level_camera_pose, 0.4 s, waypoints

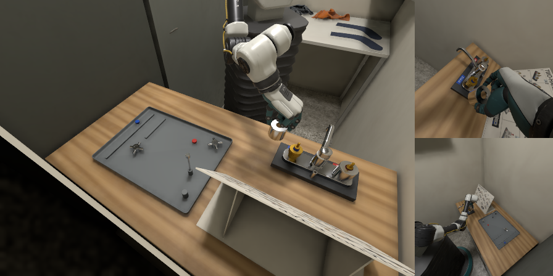R 203 417 400, 0 100 0, 88 0 -48, 29, tips 15 16 124, 15 75 125, 6 45 63, -10 42 56, -22 42 51. Base. Camera 589, -3 76 65, 100 4 0
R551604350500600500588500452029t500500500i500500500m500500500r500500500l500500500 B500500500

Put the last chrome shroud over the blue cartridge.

R565606345501600500598499480015t500512498i501488498
